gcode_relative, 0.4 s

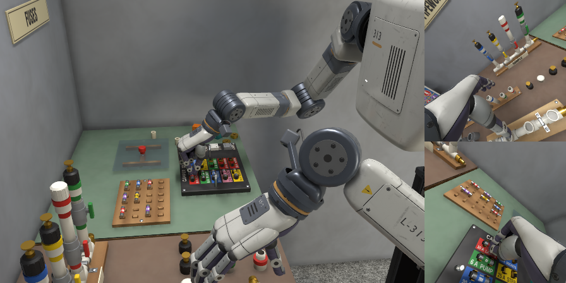R 507 -256 41, 2 0 -100, 100 -4 2, 0, tips 15 39 125, 17 49 125, 6 44 67, -10 41 60, -22 40 54. L 470 298 203, 0 1 -100, -100 0 0, 96, tips 15 12 123, 21 -106 124, 4 -106 125, -13 -107 122, -28 -104 102. Base. Camera 557 707 629, -10 -88 -46, -99 11 0

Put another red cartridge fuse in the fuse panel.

T1 G91 G1 X72.0 Y11.3 Z7.5 A0.1 B0.4 C1.0 S9.9
T1 M100 (thumb) -0.4 -16.2 1.9
T1 M100 (index) -3.2 20.3 3.4
T1 M100 (middle) 0.0 -0.6 6.9
T1 M100 (ring) 0.1 0.3 2.3
T1 M100 (little) 0.0 -0.2 2.9
